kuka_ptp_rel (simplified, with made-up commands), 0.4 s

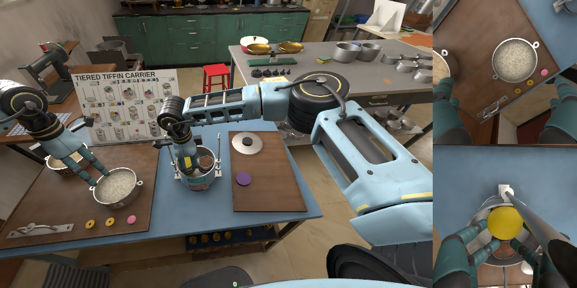R joints 96 13 -106 85 -88 80 -100, 487 -23 107, 7 -10 -99, 99 -14 8, 51, tips 19 -33 131, 19 34 131, -19 16 128, -19 -16 128. L joints 97 57 -94 97 -86 91 -99, 497 282 176, 0 0 -100, -74 -67 0, 112, tips 19 82 121, 19 -84 120, -19 -84 120, -19 84 120. Torso joints 663. Base. Head -15 48. Camera 130 -19 582, 64 -17 -75, -26 -97 0

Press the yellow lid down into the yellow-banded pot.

R: PTP_REL {A1 1.17, A2 0.43, A3 0.92, A4 0.48, A5 0.93, A6 1.28, A7 -0.18}
R: GRIP(36.5)
